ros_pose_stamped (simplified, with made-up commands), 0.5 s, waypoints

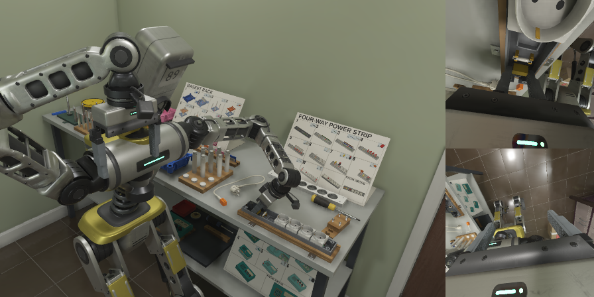R 282 -192 471, 0 0 -100, 0 -100 0, 110. L 263 362 41, -50 -1 -87, 2 -100 0, 32. Base. Camera 775 -522 793, -55 70 -45, 77 64 5
right_pose: {position: {x: 0.2823, y: -0.1924, z: 0.4711}, orientation: {x: -1.000, y: 0.000, z: 0.000, w: 0.000}}
right_gripper: {position: 0.1100}
left_pose: {position: {x: 0.2631, y: 0.3618, z: 0.0410}, orientation: {x: 0.966, y: 0.010, z: -0.259, w: 0.004}}
left_gripper: {position: 0.0319}
base: {forward: 0.0000, left: 0.0000, turn_left: 0.000}

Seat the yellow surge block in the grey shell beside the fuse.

right_pose: {position: {x: 0.2823, y: -0.1922, z: 0.4711}, orientation: {x: -1.000, y: 0.000, z: 0.000, w: 0.000}}
left_pose: {position: {x: 0.2632, y: 0.3678, z: 0.0552}, orientation: {x: 0.966, y: 0.010, z: -0.258, w: 0.004}}
base: {forward: 0.0001, left: 0.0000, turn_left: 0.000}
